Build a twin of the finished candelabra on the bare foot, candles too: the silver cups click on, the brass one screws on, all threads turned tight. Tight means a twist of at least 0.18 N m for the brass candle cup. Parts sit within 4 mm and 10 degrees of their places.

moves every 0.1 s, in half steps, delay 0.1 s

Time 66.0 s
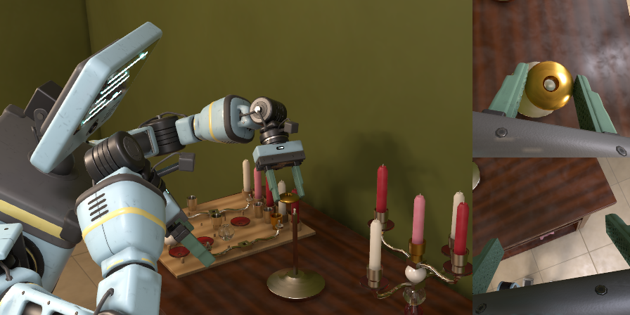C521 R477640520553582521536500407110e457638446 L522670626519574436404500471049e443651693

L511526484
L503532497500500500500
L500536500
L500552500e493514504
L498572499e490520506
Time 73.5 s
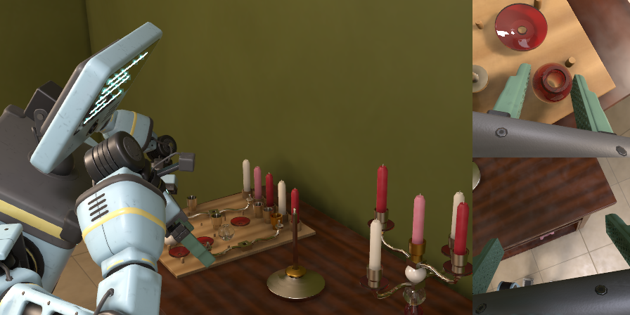C521 R477640520553582521536500407110e457638446 L429722710492574434401500512038e383636709

hold
hold
L500488500500500500490
L503472497
L519454485
L538442469
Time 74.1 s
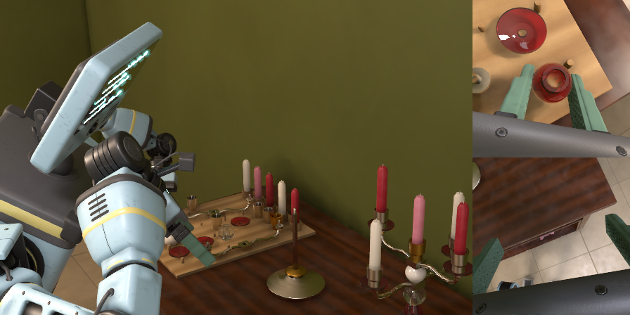C521 R477640521553582521536500407110e457638446 L429719710492574434401500512036e381635708

L559446454
L573456441e510510503
L579462435e519520505
L579462435e523526507
L578460439e531528507
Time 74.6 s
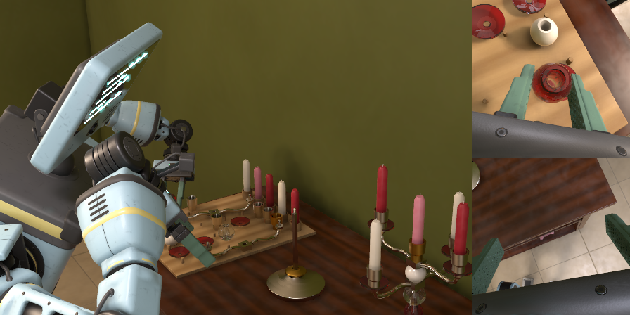C521 R477640520553582521536500407110e457638446 L445706697492574434401500512036e383635708

L580460437
L578464437
L578462437
L578462437
L578462437
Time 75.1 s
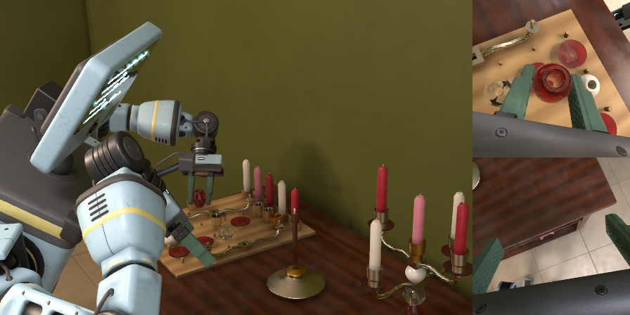C521 R477640520553582521536500407110e457638446 L467695679492574434401500512036e395644710

L578460437
L578462437
L578462437
L578462437
L578462437
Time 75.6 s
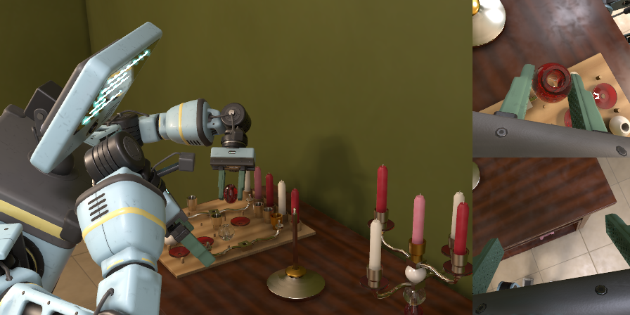C521 R477640520553582521536500407110e457638446 L488684661491574433401500512036e416654706

L579460435
L579460435
L576462436e585488449
L570466443
L562468449
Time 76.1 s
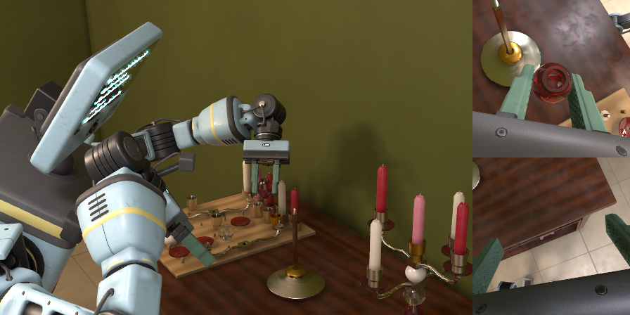C521 R477640520553582521536500407110e457638446 L509673644491574433401499513036e441656694

L546478463
L527486477
L513492491
hold
hold
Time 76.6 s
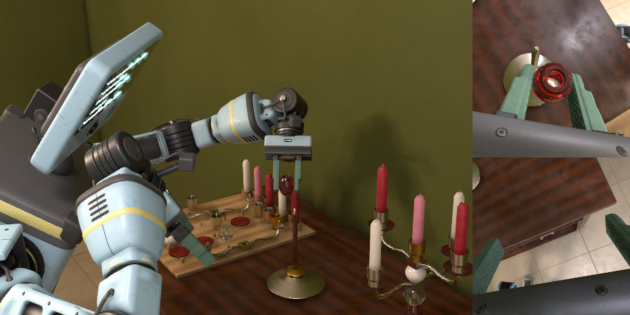C521 R477640520553582521536500407110e457638446 L520668635491574433401500512036e453653684

hold
L503500488
L508502473
L514502452
L519504441
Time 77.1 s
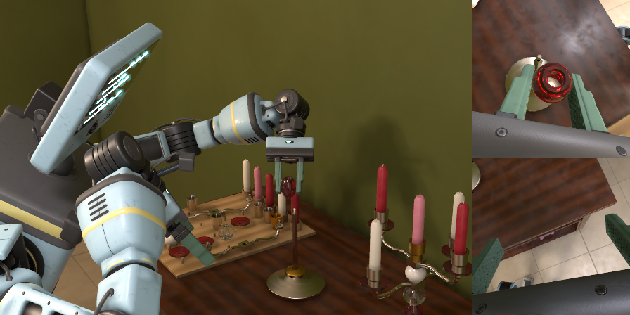C521 R477640520553582521536500407110e457638446 L521668631491574433401500513036e454653683

L515512454502500499500
L509522476
L502528492
L500534500
L499546502
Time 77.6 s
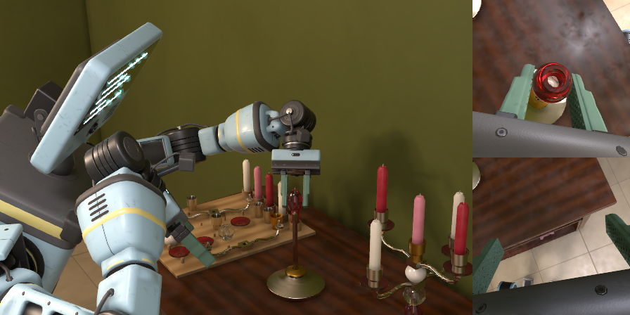C521 R477640520553582521536500407110e457638446 L524673622492575434401500513036e457655679

L500558500
L500574500
L500582500
L500586500
L500584500
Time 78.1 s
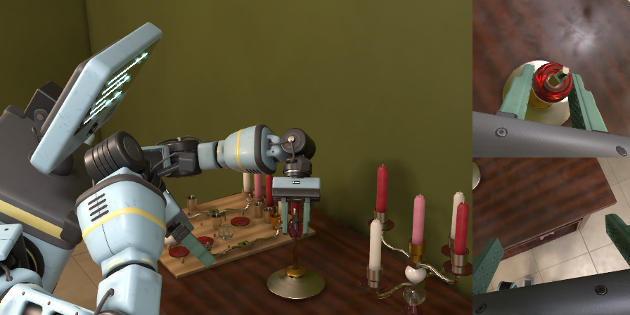C521 R477640520553582521536500407110e457638446 L524692622492575434401500512036e455663679

L498578499
L498568501
L499548502
L500526500500500500500
L500512500
